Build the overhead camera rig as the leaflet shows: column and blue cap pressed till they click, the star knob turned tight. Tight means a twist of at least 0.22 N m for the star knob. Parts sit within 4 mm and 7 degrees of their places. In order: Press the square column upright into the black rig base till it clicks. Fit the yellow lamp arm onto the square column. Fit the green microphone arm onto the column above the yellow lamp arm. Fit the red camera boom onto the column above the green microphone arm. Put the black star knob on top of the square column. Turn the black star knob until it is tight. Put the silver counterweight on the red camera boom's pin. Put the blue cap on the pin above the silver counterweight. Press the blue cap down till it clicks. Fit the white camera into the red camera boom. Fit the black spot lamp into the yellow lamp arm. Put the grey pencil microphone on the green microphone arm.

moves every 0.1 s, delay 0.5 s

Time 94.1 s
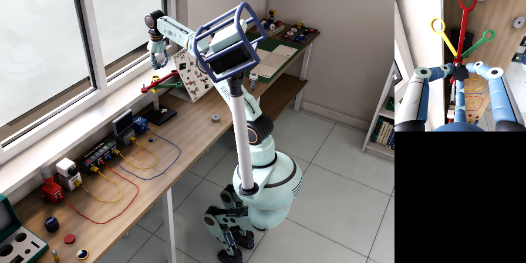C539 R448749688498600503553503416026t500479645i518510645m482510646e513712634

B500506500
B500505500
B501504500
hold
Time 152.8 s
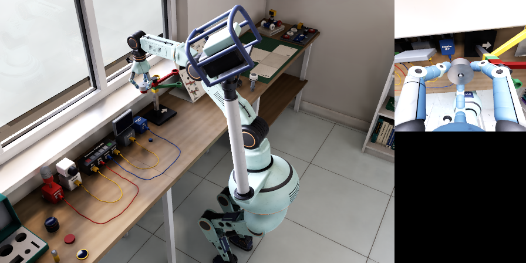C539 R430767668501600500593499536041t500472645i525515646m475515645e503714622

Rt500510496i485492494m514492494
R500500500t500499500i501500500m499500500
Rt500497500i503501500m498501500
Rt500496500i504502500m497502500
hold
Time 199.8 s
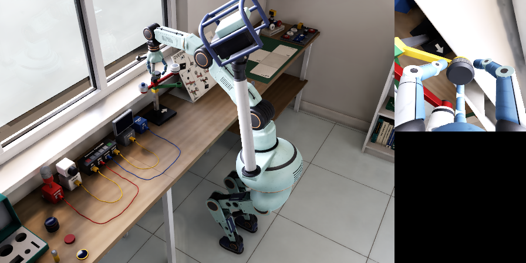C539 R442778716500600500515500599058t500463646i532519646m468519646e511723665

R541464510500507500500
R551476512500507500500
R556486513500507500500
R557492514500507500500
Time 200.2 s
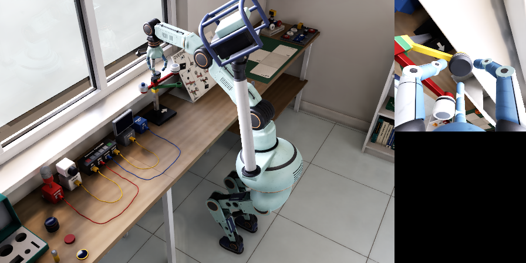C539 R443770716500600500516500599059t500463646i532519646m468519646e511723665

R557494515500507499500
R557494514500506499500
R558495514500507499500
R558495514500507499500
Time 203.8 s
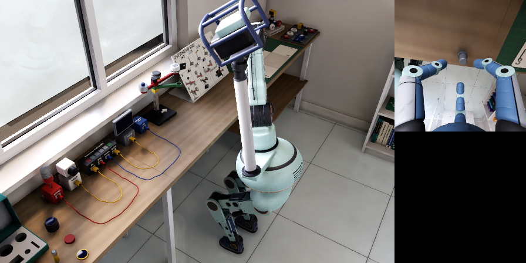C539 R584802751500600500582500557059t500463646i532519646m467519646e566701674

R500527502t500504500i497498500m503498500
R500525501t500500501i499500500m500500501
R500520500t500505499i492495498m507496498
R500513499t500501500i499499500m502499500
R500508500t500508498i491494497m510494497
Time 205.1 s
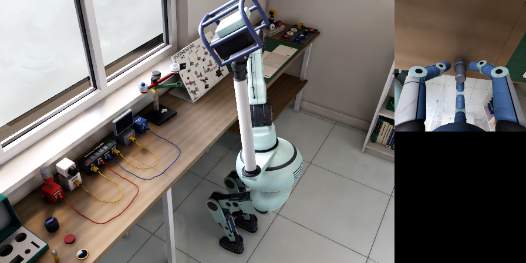C539 R584817753500600500582500557043t500470647i525514646m474515646e567707682

Rt500505500i496497500m504497500
Rt500505500i496497500m504497500
Rt500505500i496497500m504497500
Rt500505500i495498500m504498500
Rt500505500i495498500m505498500
Rt500505500i495498500m504498500
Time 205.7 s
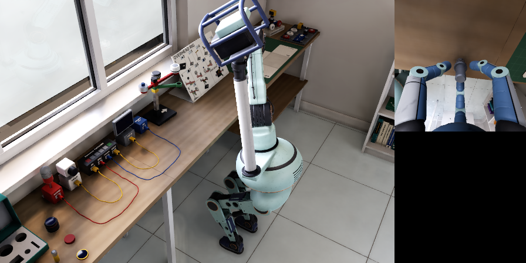C539 R584817753500600500582500557040t500473647i524514647m475514647e567707682

Rt500505500i495497500m504497500
Rt500505500i495497500m504497500
Rt500505500i495497500m504497500
Rt500501500i499499500m505498500
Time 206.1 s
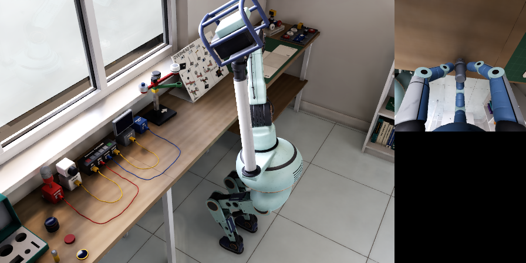C539 R584817753500600500582500557029t500478647i520511647m480511647e567707682

Rt500505497i494496496m506497496
Rt500510495i487492493m512493493
Rt500512494i484491491m514492492
Rt500509495i488493493m511494494
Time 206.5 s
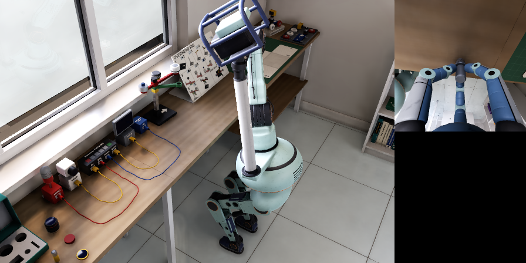C539 R584817753500600500582500557019t500484647i515509647m484509647e567707682

hold
Rt500509496
hold
hold
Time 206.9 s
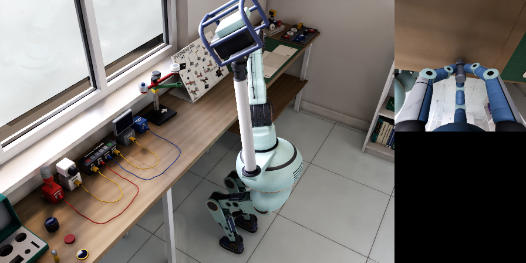C539 R584817753500600500582500557015t500485647i514508647m486508646e567707682

R498486499
R494473497500499500500
R479469488500495500500
R462470479500490500500
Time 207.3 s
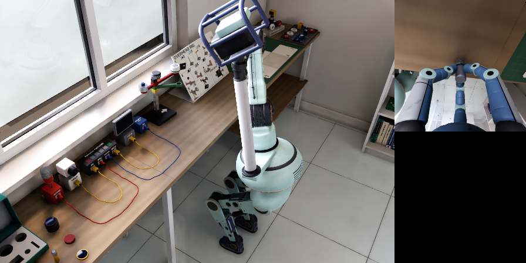C539 R584817753500600500582500557015t500485646i514508646m486508646e567707682

R454473474500487500500i487493493m511493494
R453477474500486500500t500511495i485493492m513492493
R452478473499485500500t500512494i484492491m514491492
R451478473499485500500t500513493i483491490m515491491
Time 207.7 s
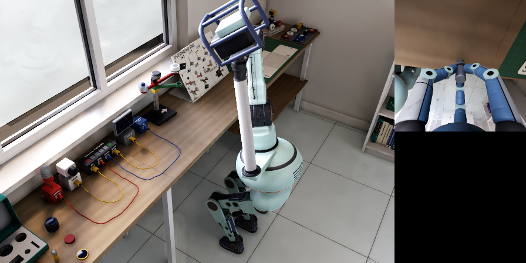C539 R582810751500600500581500558015t500486646i514508646m486508646e566705679

R452479473499486500500
R451478473499486501500t500512494
R452478473499486501500
R452478473499485501500
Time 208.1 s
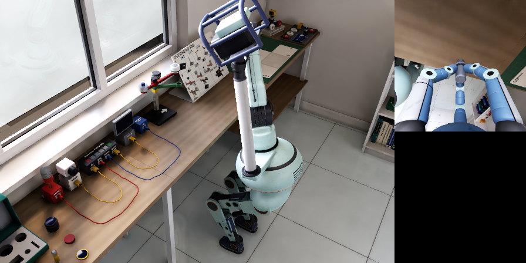C539 R562799740501600501568499573015t500486646i513508646m486508646e558697665

R451479473500485501500
R451479473500485501500
R452478474499486500500
R451478474499486500500
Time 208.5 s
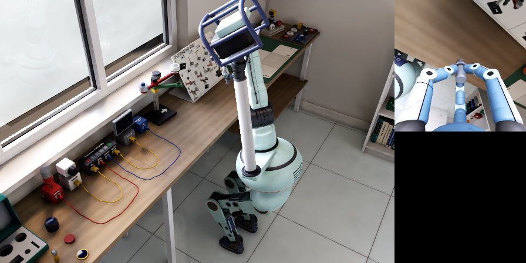C539 R540789728501600500551499586014t500486646i513508646m486508646e553691651

R451479474499486501500
R451479473499485501500
R452479473499485501500
R452479474499486501500
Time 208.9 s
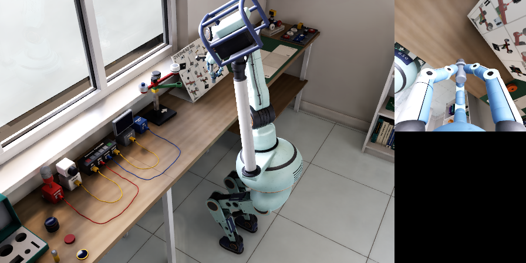C539 R519780716501600501530499595014t500486646i513508646m486508646e552689642

R460482478500489501500
R468486483500491501500
R479491489499493500500
R487495494499496500500
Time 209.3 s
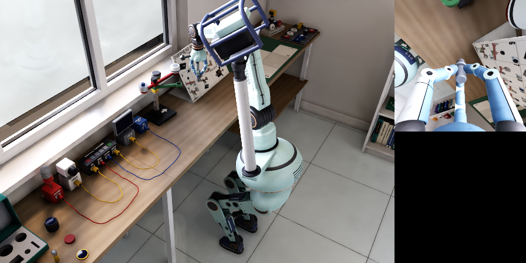C539 R498770704501600501508499600014t500486646i513508646m486508646e551688638

R494498497t500510495i486492492m513492492
Rt500508496i488493494m511494494
hold
hold
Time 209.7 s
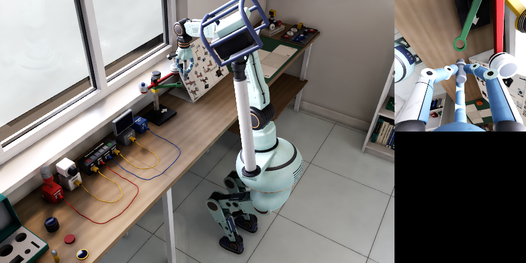C539 R482763695501600501492499600014t500486646i513508646m486508646e547689639

hold
R498500498
R495501495
R491502493
R490503492
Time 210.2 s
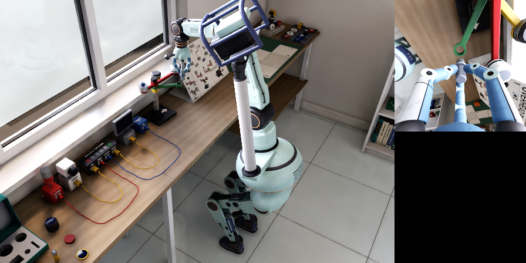C539 R479762694501600500489500599015t500486646i513508647m486508646e546690640

R491503492500500501500
R494503494
R497502497
R499502499
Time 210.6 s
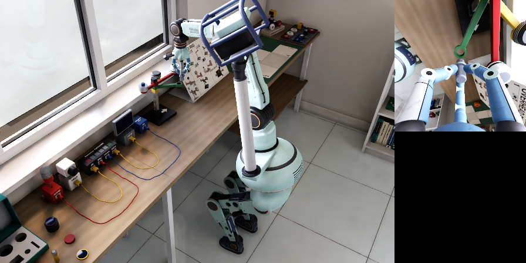C539 R478762693501600500489500599015t500486646i513508647m486508646e546690640

hold
R500501500
hold
hold
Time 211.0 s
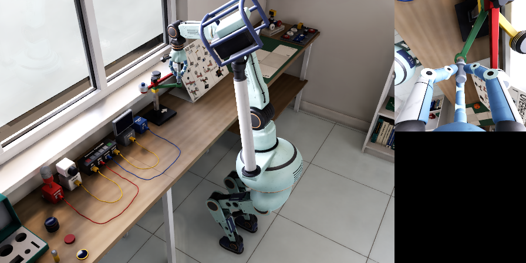C539 R475763690500600500489500599015t500486646i513508647m486508646e545690639

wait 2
R500501500
R500503500
R500505500
R500505500
R500505500
R500506500
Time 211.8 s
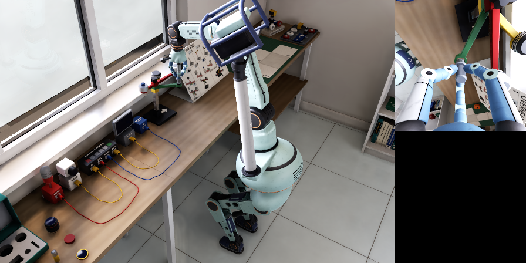C539 R474764690500600500489500599015t500486646i513508647m486508646e544690640

R500506500
R500505500
R500505500
R500505500
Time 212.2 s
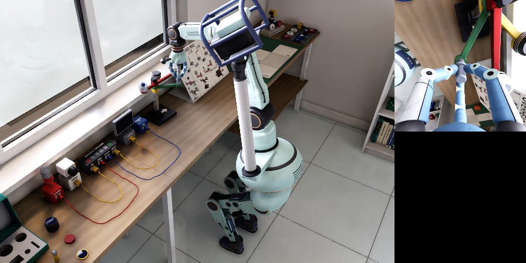C539 R474766690500600500489500599015t500486646i513508647m486508646e544691640

R500505500
R500505500
R500505499
R500503499
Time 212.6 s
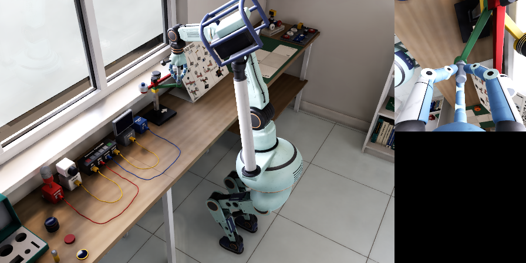C539 R474768690500600500489500599015t500486646i513508647m486508646e544691640

hold
hold
Rt500504498i494497497m506497497
Rt500501500i499500500m501500500
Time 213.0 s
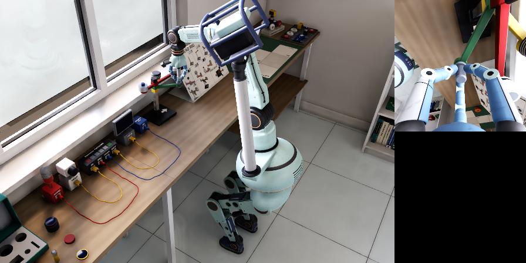C539 R474771690500600500489500599015t500486646i513508647m486508646e544691640

Rt500498500i502501500m498501500
Rt500496500i504502500m496502500
Rt500489500i509505500m491505500
Rt500477500i520511500m480511500
Rt500476500i520512500m480512500
hold
Rm493504500
Ri503501500
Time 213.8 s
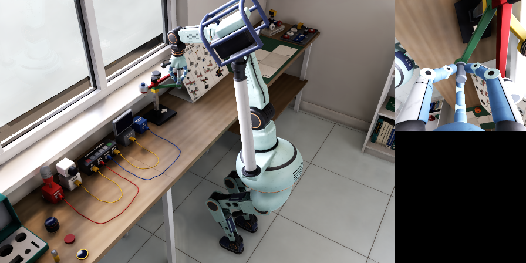C539 R474771690500600500489500599019t500483646i515509647m484509646e544691640

hold
hold
hold
hold
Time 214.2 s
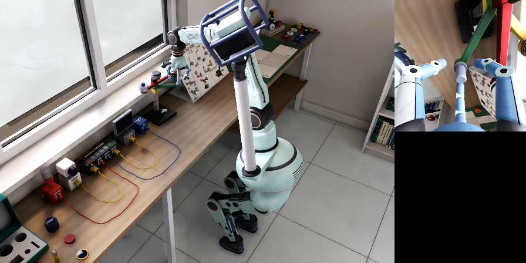C539 R474771690500600500489500599065t500459647i534520647m465520647e544691640

R500492500
R501479500
R509467495
R523461485
R535459477
R541464473
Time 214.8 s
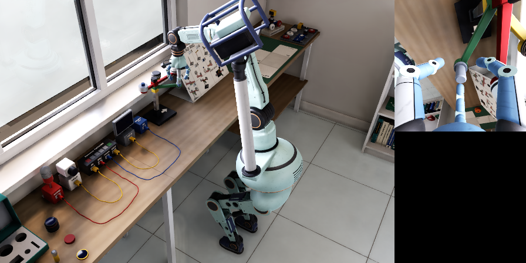C539 R474771690500600500489500599070t500457646i537521647m463521647e544691640

R538470474500500499500
R532475478
R524482484
R515490491
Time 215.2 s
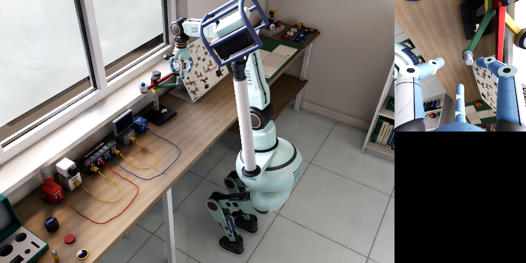C539 R481756685499600501489499599070t500457646i537521647m463521647e550688636

R507495495
R502498498
hold
hold
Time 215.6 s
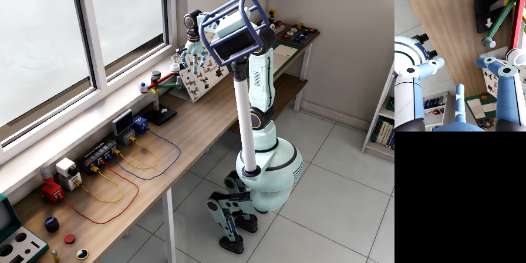C539 R497744675499600501489499599070t500457646i537521647m463521647e566684624

hold
R500500500
hold
hold
